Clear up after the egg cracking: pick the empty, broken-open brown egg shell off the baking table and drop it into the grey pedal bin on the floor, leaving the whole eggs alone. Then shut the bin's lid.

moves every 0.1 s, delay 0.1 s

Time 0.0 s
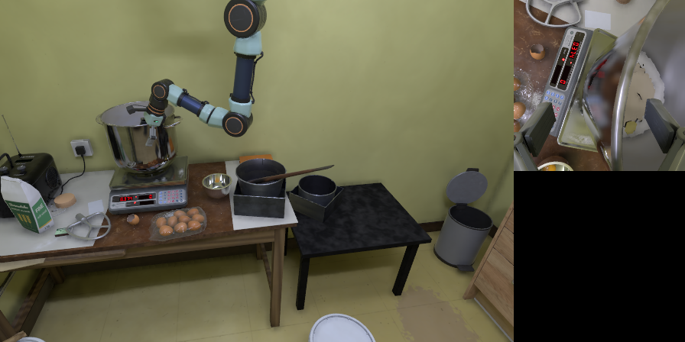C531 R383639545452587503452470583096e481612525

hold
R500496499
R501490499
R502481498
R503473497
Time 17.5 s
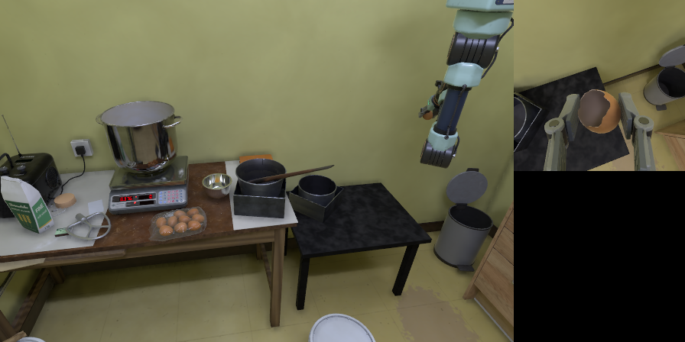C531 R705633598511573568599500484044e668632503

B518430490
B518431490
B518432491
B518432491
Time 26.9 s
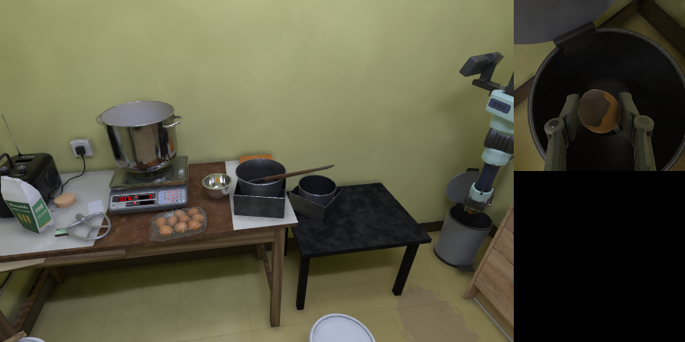C531 R838814639528581551587501450044e774730564

R504527499
R501515500499501500514
R500508499
R500504499
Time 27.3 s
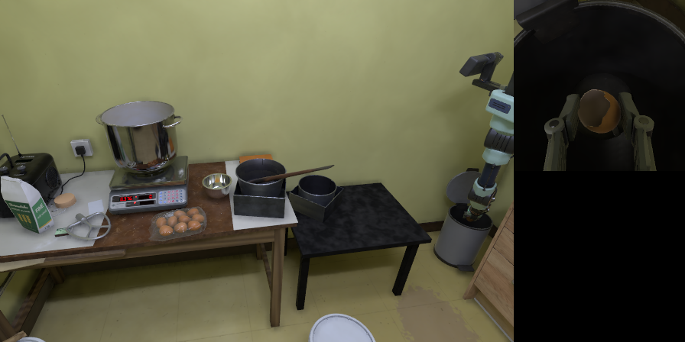C531 R839824639529582549586500449044e780728569

R500501500
hold
hold
hold
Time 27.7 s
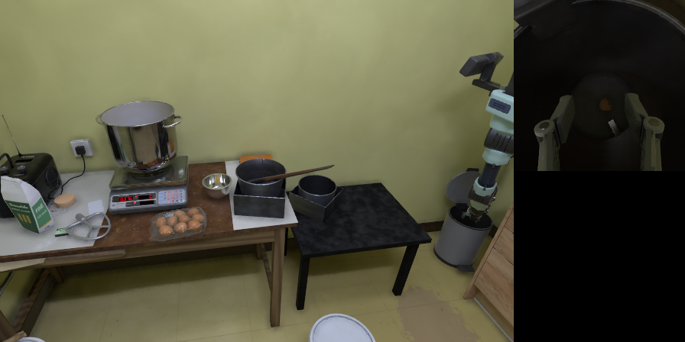C531 R839825639529582549586500448058e780727570

hold
hold
hold
hold
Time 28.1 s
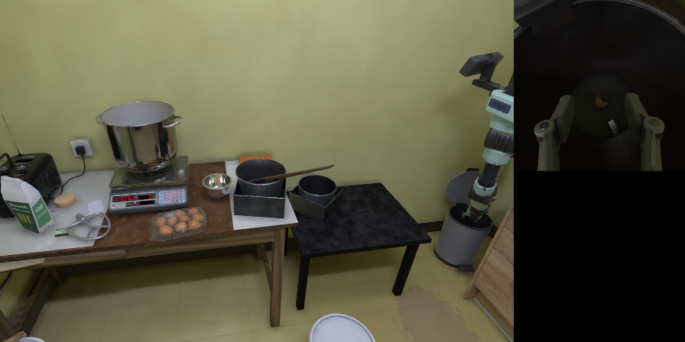C531 R839825639529582549586500448058e780727570

hold
R500492499500497498500
R500482499499494496500
R500470497497490494500
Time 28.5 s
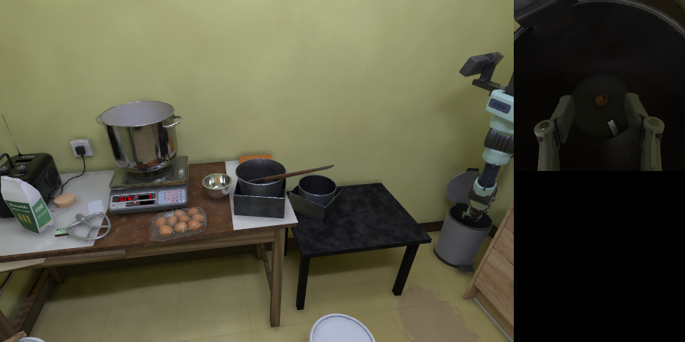C531 R840823639530582549587499450058e779728569

R500460498496486491500
R500458502495482489500
R498460506494479487500
R497465510494477485500
